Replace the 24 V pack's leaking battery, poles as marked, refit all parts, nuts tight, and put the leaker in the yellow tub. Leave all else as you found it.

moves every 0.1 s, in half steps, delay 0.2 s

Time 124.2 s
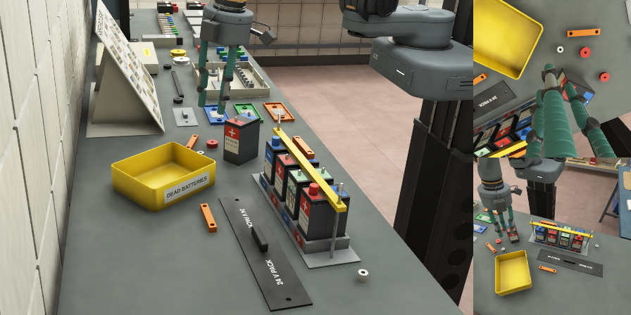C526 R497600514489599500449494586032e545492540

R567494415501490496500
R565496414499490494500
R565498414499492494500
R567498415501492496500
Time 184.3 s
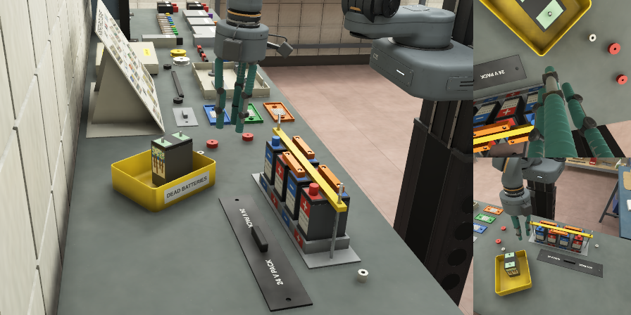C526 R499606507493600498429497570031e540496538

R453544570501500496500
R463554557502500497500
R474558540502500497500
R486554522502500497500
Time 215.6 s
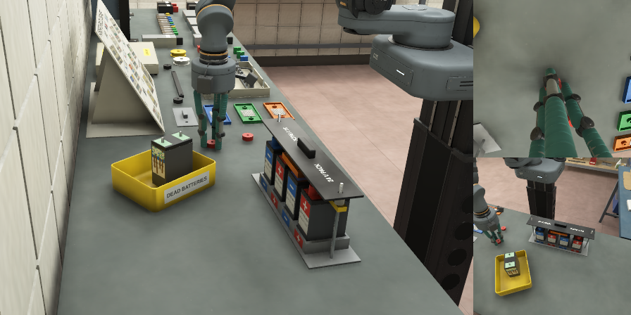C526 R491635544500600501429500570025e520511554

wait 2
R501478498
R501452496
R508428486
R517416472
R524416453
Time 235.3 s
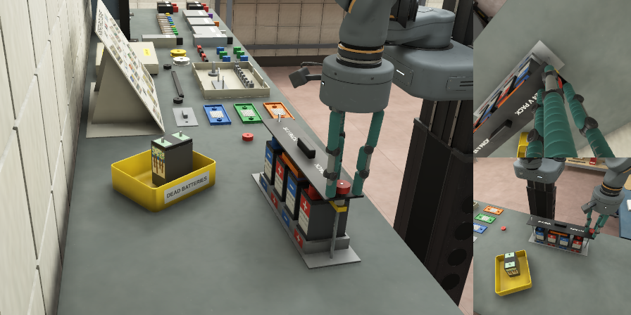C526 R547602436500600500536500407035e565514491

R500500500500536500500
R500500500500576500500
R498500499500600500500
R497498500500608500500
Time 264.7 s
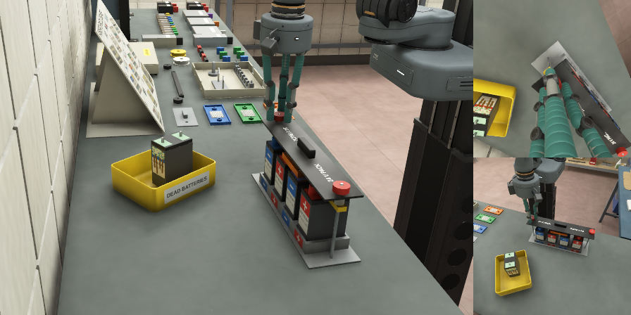C526 R527602508500600500599500511025e561486533

R502498501500610500500
R502498501500604500500
R502498501500588500500
R502498501500562500500
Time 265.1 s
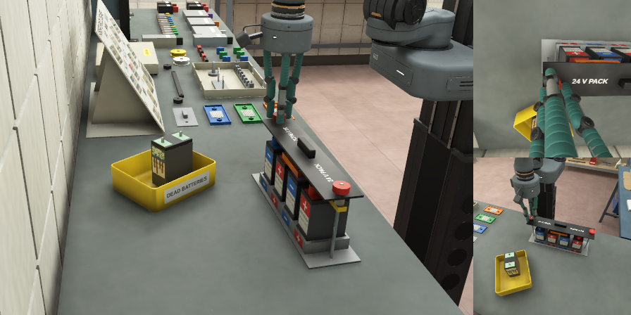C526 R527602508500600500576500434025e563486531

R502498501500534500500
hold
hold
R502498501500476500510
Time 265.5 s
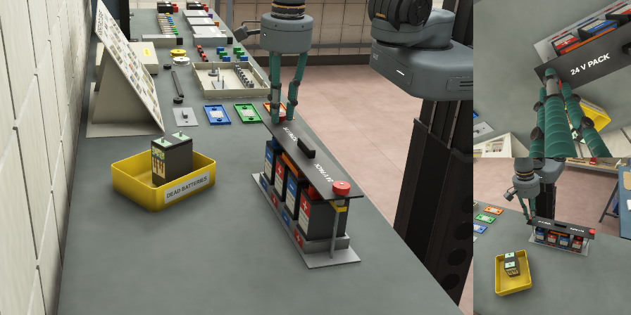C526 R527602508500600500553500415025e563486530

R502498501500450500500
R502498501500422500500
R500500500500400500500
R500500500500392500500
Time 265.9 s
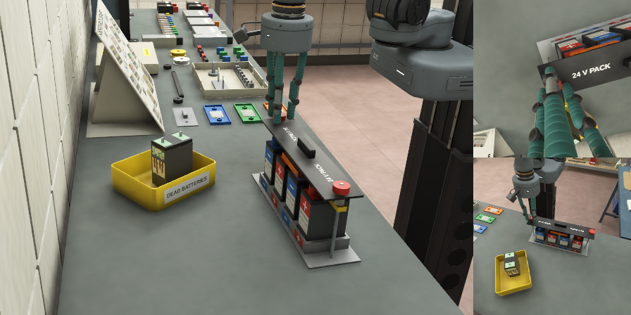C526 R527601509500600500579500438035e563486531

R500500500500390500500
R500500500498390499500
R500500500498390499500
R500500500500392500500
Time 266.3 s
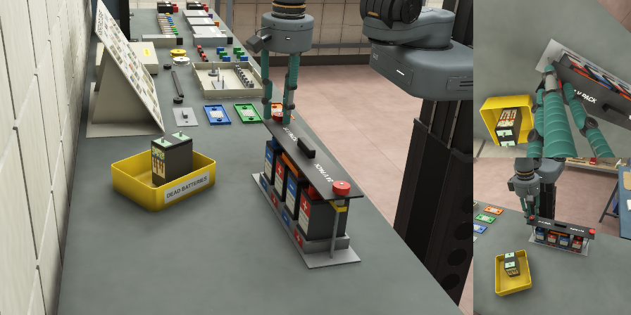C526 R527601509500600500599500517035e561486533

R500500500500392500500
R500500500500392500500
R499500502498392499500
R499500502498390499500
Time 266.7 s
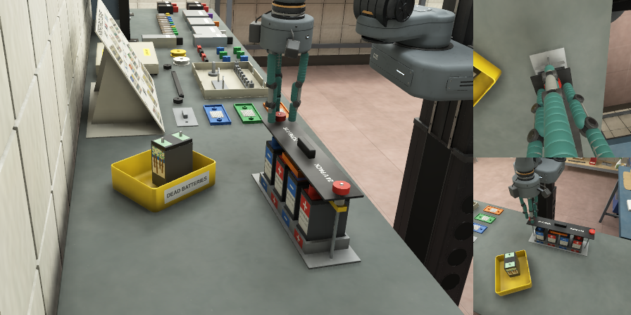C526 R527601509500600500555500584035e559486535

R500500500500388500500
R500500500500390500500
R500500500500392500500
R500500500500392500500
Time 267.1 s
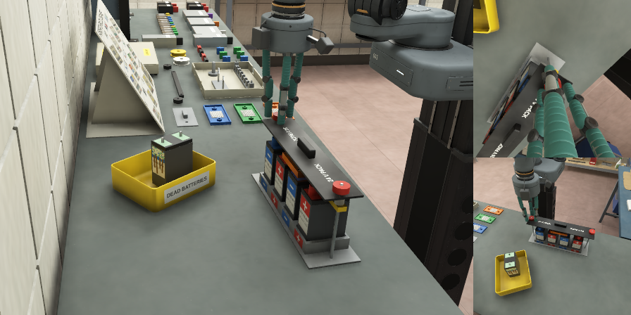C526 R527601509500600500474500596035e558486537

R498500499501390498500
R500500500501390498500
R500500500498390499500
R500500500498390499500
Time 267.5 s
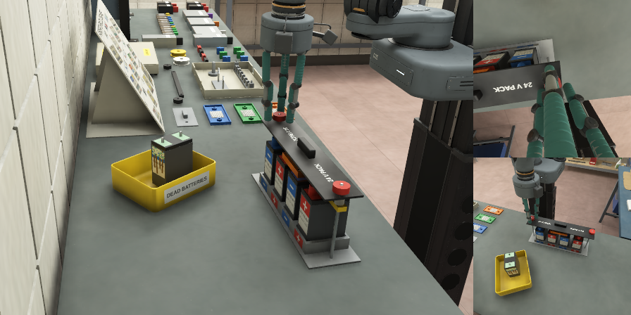C526 R527601509500600501411499546035e557487539

R500500500500390500500
R500500500500388500500
R500500500500392500500
R500500500500392500500
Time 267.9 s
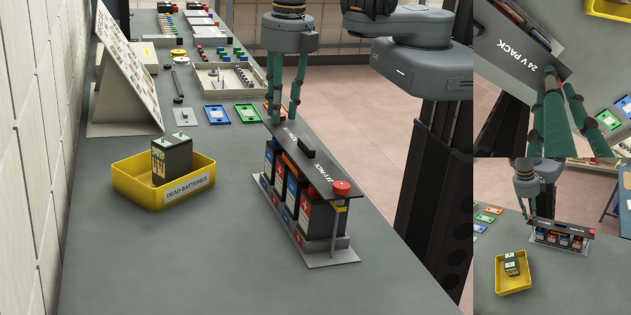C526 R527601509499600500407500464035e556487541

R500500500500390500500
R500500500501390498500
R500500500501394498500
R498500499498414499500
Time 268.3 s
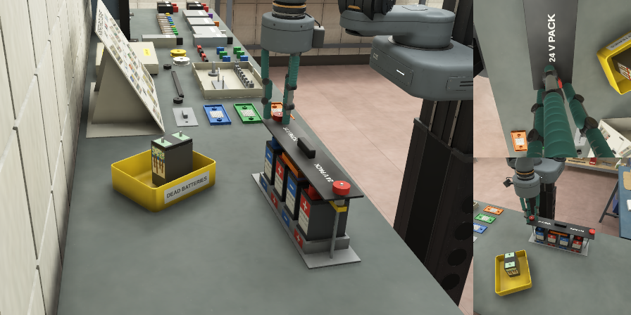C526 R527601509499600500464500407035e555488543

R500500500498442499484
R500500500500490500500
R500500500500538500500
R500500500500576500500
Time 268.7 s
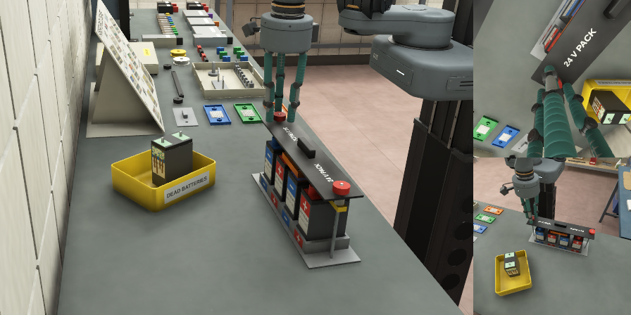C526 R527601509500600500504500400029e554488543

R500500503500600500500
R500500503500608500500
R502500501502608501493
R502500501501608498504
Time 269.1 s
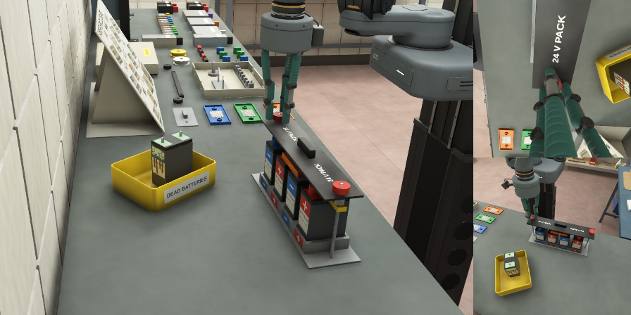C526 R527601508500600499440499420025e555488543

R502500501501610498500
R502500501500610500500
R502498501500610500500
R502498501501608498500
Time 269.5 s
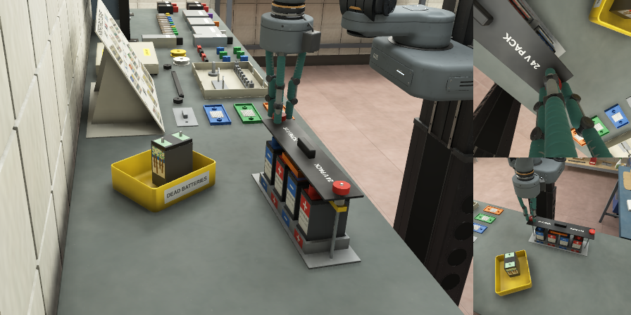C526 R527601509500600500400500491025e556487541

R502498501501608498500
R502498501500610500500
R502498501500610500500
R502498501500610500500
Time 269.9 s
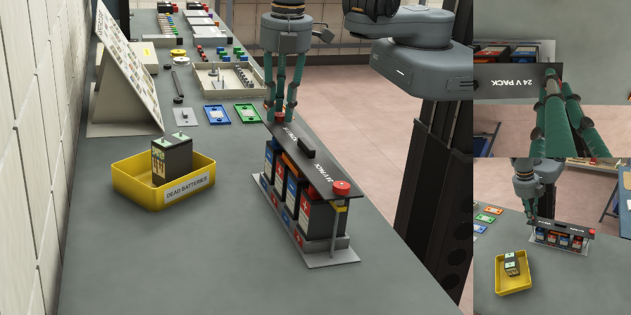C526 R527601509500600500426500568025e557487539

R502498501500610500500
R502498501501608498500
R500498500501610498500
R500498500500612500500
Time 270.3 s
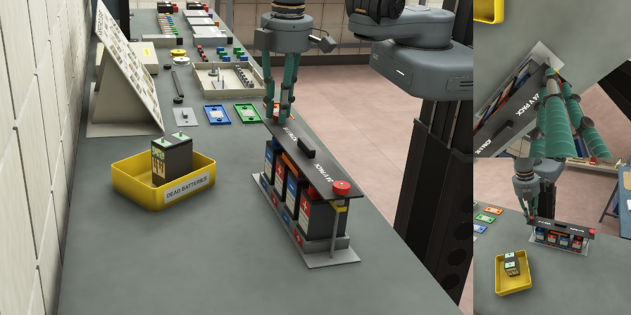C526 R527602509500600500500500600025e558486537

R500498500500610500500
R500498500500608500500
R500498500500610500500
R500498500500610500500
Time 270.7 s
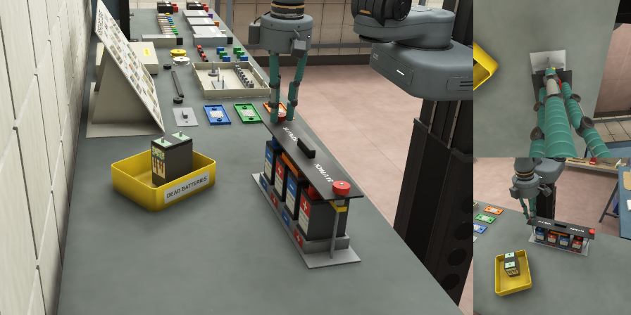C526 R527602509500600500574500567025e559486535

R500498500500608500500
R500498500500608500500
R500498500500610500500
R500498500500612500500
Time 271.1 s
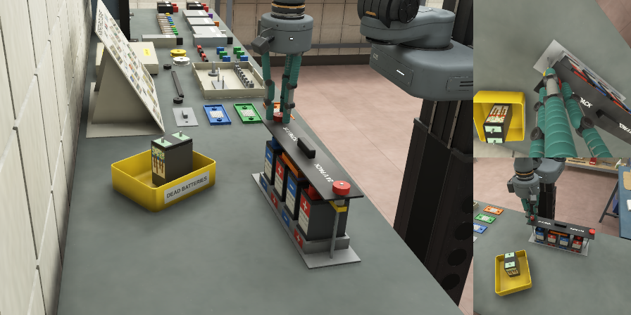C526 R527602509500600499599500490025e561486533

R500498500500606500500
R500498500500586500500
R500498500500562500500
R500498500500534500500
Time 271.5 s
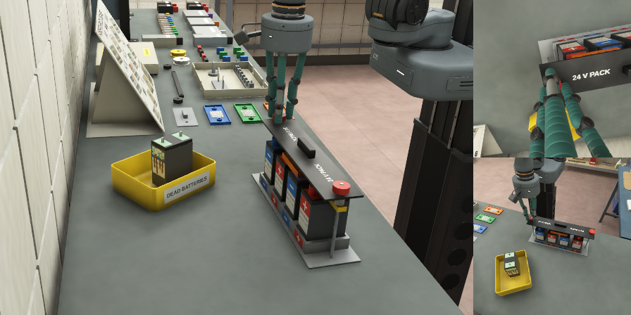C526 R527602509500600500565500424025e563486531

hold
hold
hold
hold
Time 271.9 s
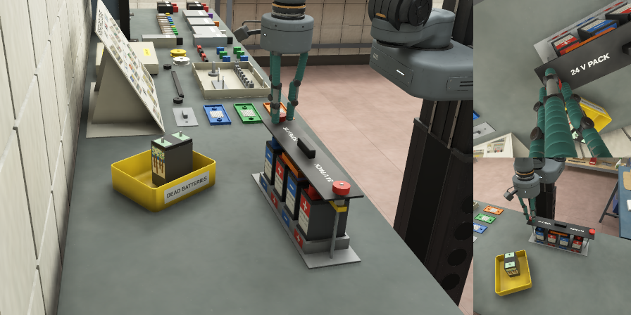C526 R527602509500600500552500415025e563486530

R500496500
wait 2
R500496500500476500510
R500496500500450500500
R500496500500422500500
R500498503501402498500
R502500501501392498500
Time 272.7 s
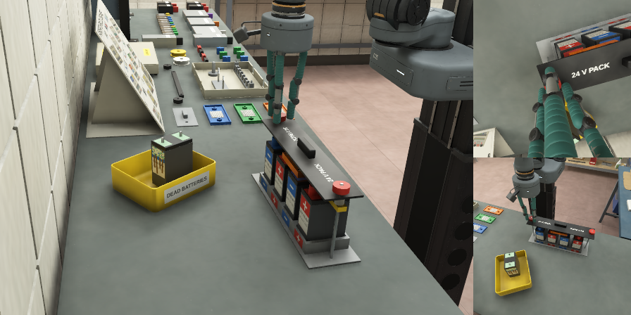C526 R527601508499600499579500438036e563486531

R500500500500390500500
R500500500498390499500
R502500501498392499500
R500502500500392500500
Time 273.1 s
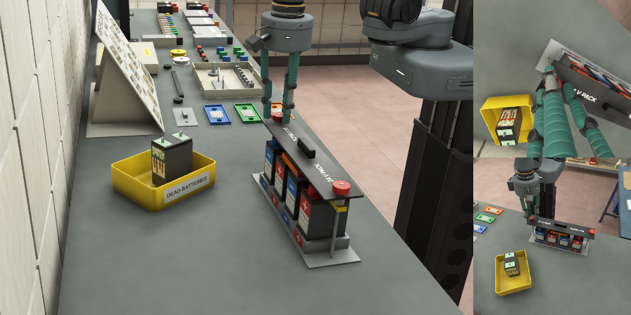C526 R527601509500600500599500516035e561486533

R500502500500390500500
R500500500498392499500
R500500500498392499500
R499500502500392500500
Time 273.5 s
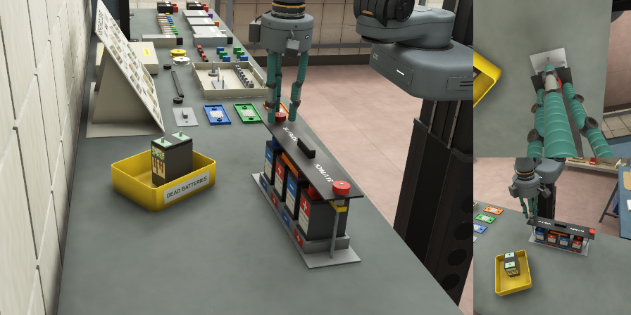C526 R527601509500600500554500584035e559486535

R500500500500390500500
R500500500498390499500
R500500500498390499500
R499498502500392500500
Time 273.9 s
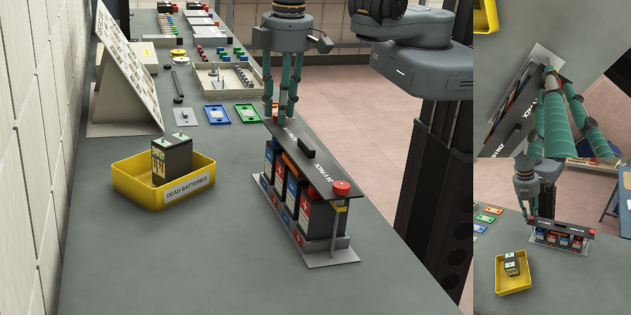C526 R527601509500600500474500596035e558486537

R500498500500392500500
R501500498500390500500
R500502500500390500500
R499500502500390500500
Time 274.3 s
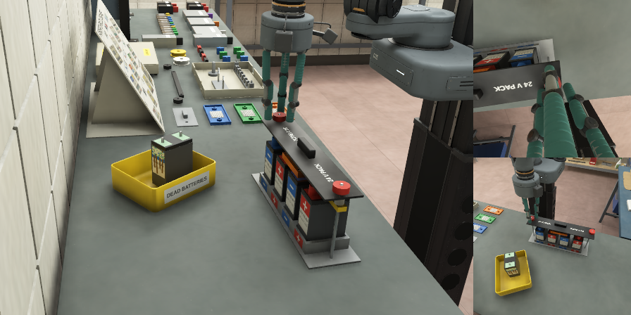C526 R527601509500600500411499546035e557486540

R500500500501392498500
R500500500501392498500
R500500500498390499500
R498500499498390499500
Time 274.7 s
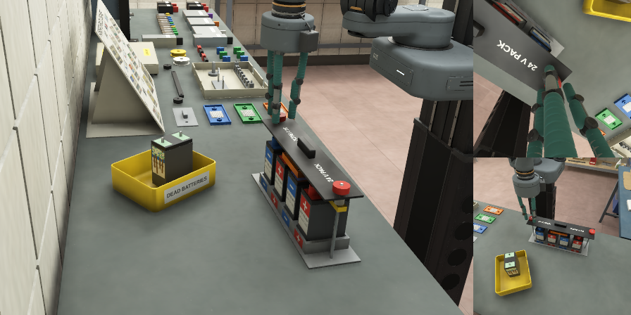C526 R527601509500600501406500465035e556487541

R500500500500390500500
R500500500500392500500
R500500500500396500500
R500500500500414500500
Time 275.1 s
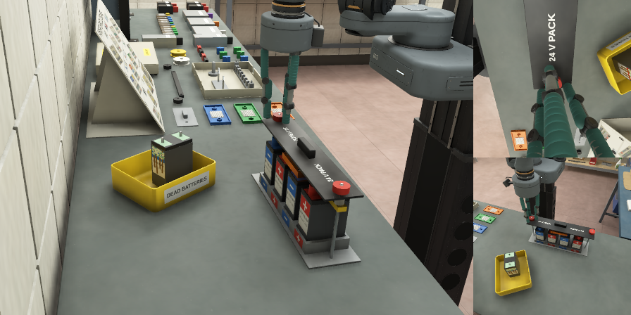C526 R527601509500600500464500407035e555488543

R500500500500440500484
R500500500500490500500
R500500500500538500500
R500500500500576500500
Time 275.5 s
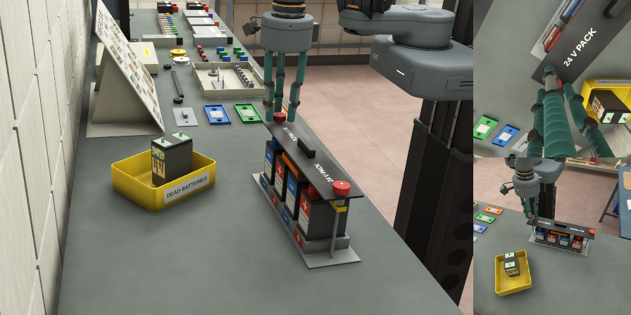C526 R527601509500600500504500400031e555488544

R500500500500598500500
R499500502500608500500
R499500502500612500493
R499500502500610500500
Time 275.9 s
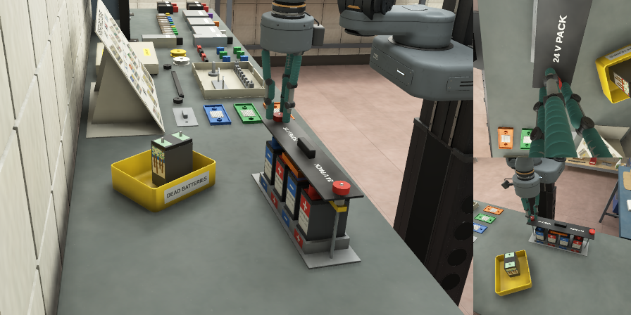C526 R527601509500600500440500420025e555488542

R499500502500608500500
R499498502500610500500
R499498502500610500500
R500498503500610500500
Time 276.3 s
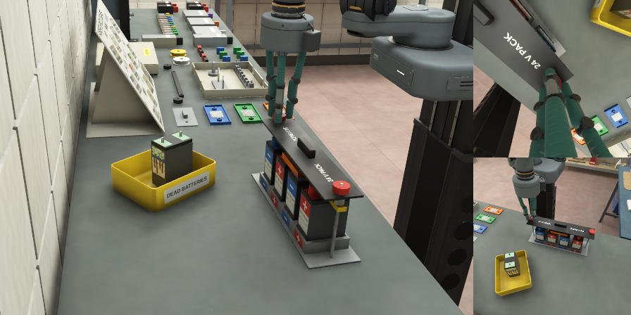C526 R527601508500600500400500490025e556487541

R500498503500610500500
R500498503500610500500
R502498501500610500500
R502498501500610500500
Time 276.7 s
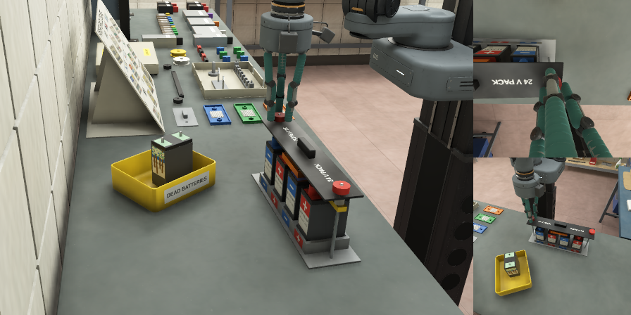C526 R527601508500600500426500568025e557487539

R502498501500612500500
R502498501501610498500
R502498501501610498500
R502498501500608500500
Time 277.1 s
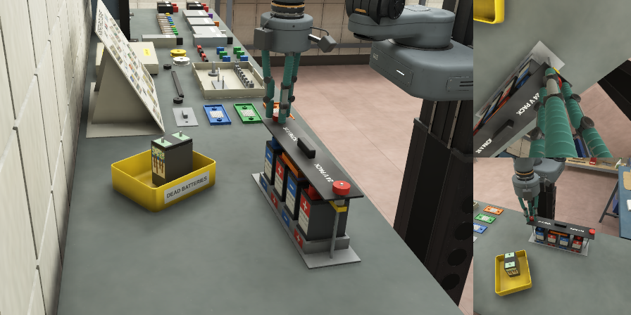C526 R527601509500600500501500600025e558486537

R502498501500610500500
R502498501500612500500
R503498500501610498500
R503498500501610498500
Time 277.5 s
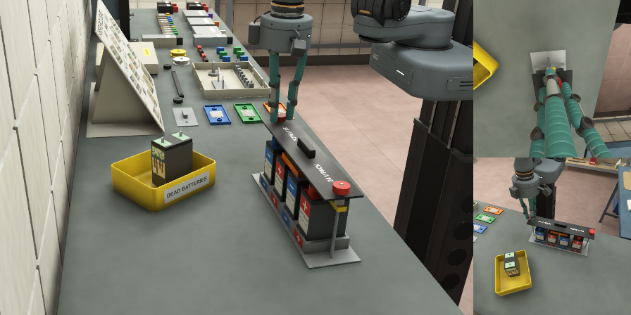C526 R527601509500600500575500566025e559486535

R501498498500608500500
R501498498500610500500
R500498500500608500500
R500498500500608500500
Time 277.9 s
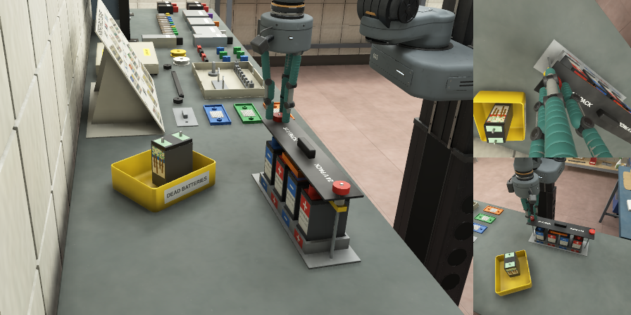C526 R527601509500600499599500489025e561486533

R500498500500606500500
R500498500501586498500
R500498500501562498500
R500498500500534500500
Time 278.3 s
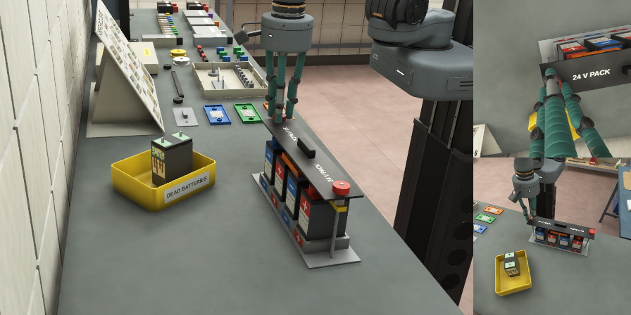C526 R527601509500600500565500424025e563486531

hold
hold
R500498500500476500510
R500498500500448500500
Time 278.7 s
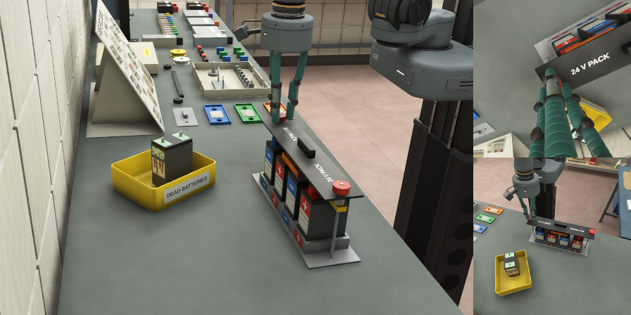C526 R527601509500600500552500415025e563486530

R500498500500422500500
R500500500500402500500
R500500500500392500500
R500500500500390500500
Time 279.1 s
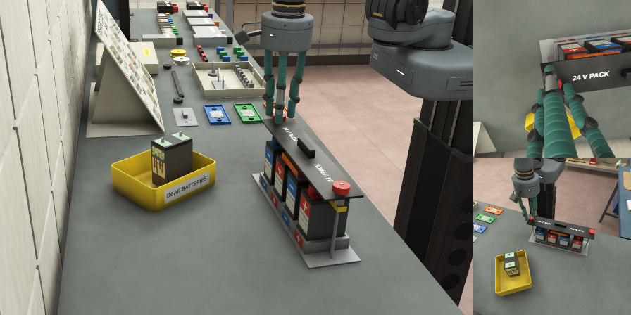C526 R527601509500600500589500455035e562486532

R500500500500390500500
R502500501498390499500
R502500501500390497500
R500500500500390500500
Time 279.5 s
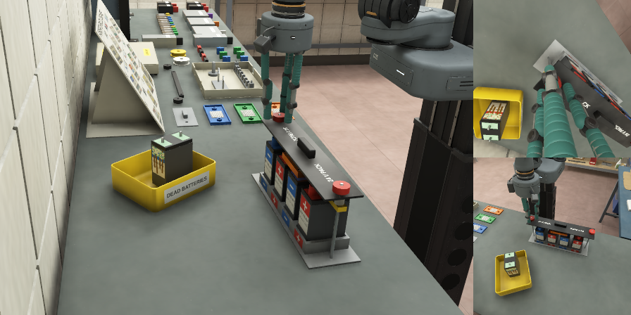C526 R527601509500600500593500536035e561486534

R498500499500390500500
R500500500500390500500
R499500502498390499500
R499500502498392499500
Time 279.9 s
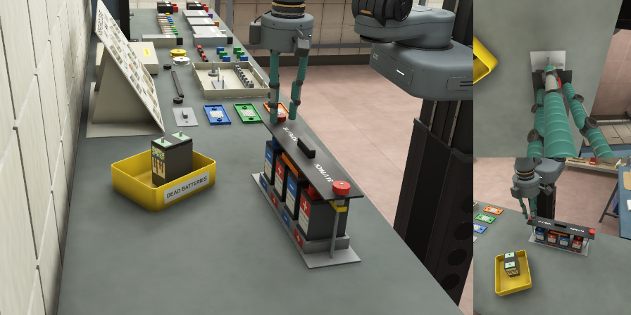C526 R527601509500600500536500593035e559486536

R500500500500390500500
R500500500500390500500
R500500500500392500500
R500500500498392499500
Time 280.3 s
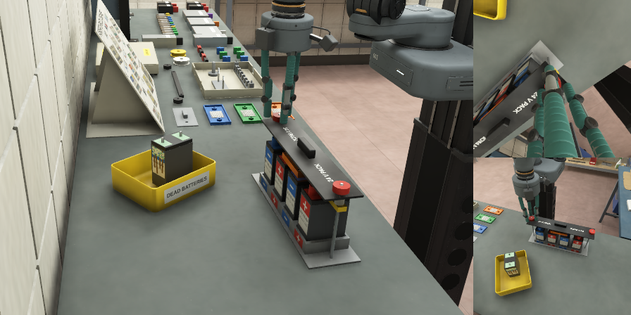C526 R527601509500600500455499589035e558486538

R500500500500390497500
R500500500500392500500
R498500499500390500500
R500500500500390500500
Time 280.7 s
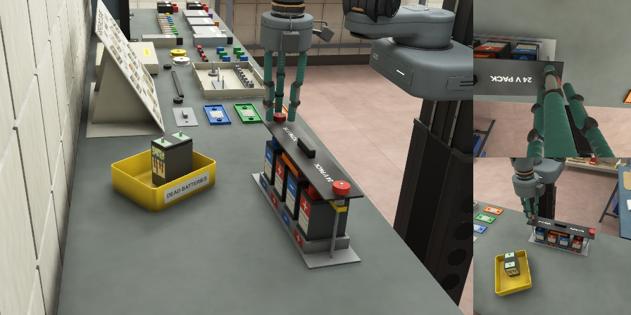C526 R527601509500600500404500527035e556487540

R500500500500390500500
R500500500500390500500
R500500500500390500500
R500500500500390500500
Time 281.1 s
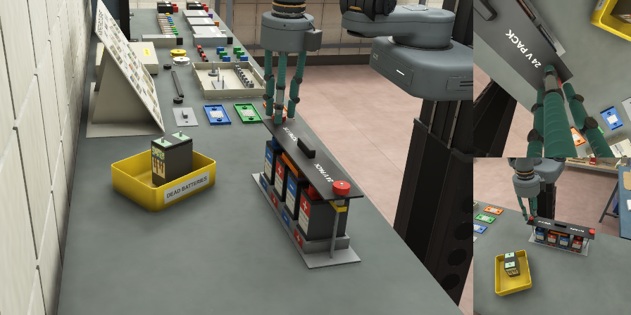C526 R527601509499600500416499446035e556487542

R500500500501390498500
R500500500501396498500
R500500500498416499500
R500500500498442499484
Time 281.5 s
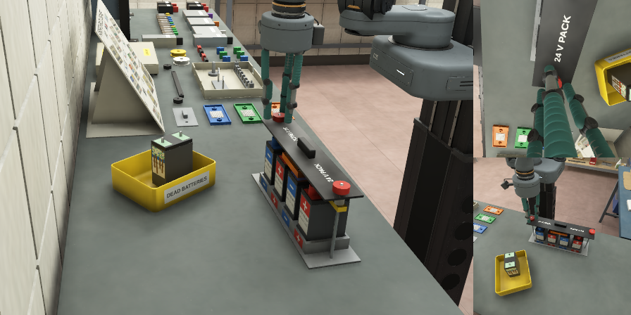C526 R527601509500600500482500402035e555488543

R500500500500488500500
R500500500500536500500
R500500500500576500500
R500500500500600500500
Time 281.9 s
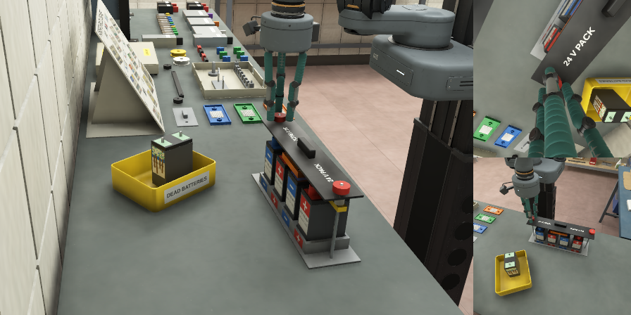C526 R527601509500600500494500400026e555488544

R500500500500610500500
R500500500500608500493
R500500500500610500504
R500500500500610500500
